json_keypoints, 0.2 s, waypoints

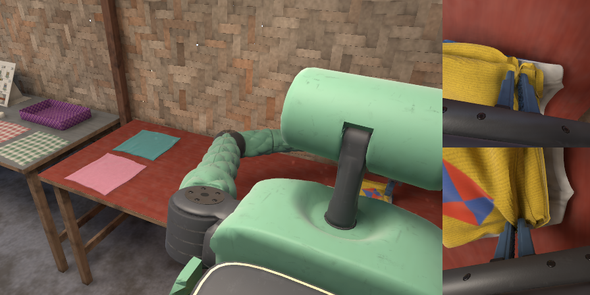R 918 -113 848, 0 9 -100, 100 5 0, 7. L 911 36 847, 1 -9 -100, 100 5 0, 8. Base. Camera -327 -18 1644, 77 41 -49, 47 -88 0
{"right": {"points": [918.1, -123.7, 967.8, 904.2, -113.2, 848.3, 930.9, -112.0, 848.3]}, "left": {"points": [910.1, 46.9, 966.5, 925.0, 36.4, 847.0, 896.9, 35.1, 847.0]}, "base": [0.0, 0.0, 0.000]}

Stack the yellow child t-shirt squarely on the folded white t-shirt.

{"right": {"points": [917.9, -125.0, 965.6, 887.2, -115.2, 846.2, 947.3, -112.4, 846.1]}, "left": {"points": [910.2, 47.3, 965.4, 932.4, 37.1, 845.9, 889.3, 35.1, 845.9]}, "base": [0.0, -0.1, 0.000]}
